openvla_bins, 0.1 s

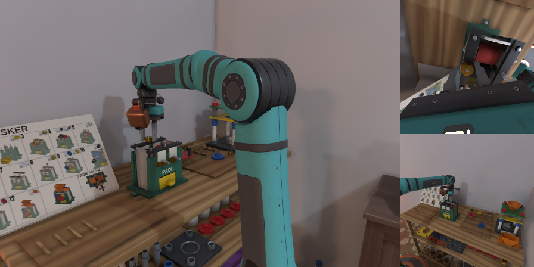R -195 16 1044, -1 97 26, 97 7 -23, 34. Base. Camera 464, 0 -97 -26

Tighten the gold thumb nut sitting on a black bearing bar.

128 128 128 128 126 128 79 128 128 128
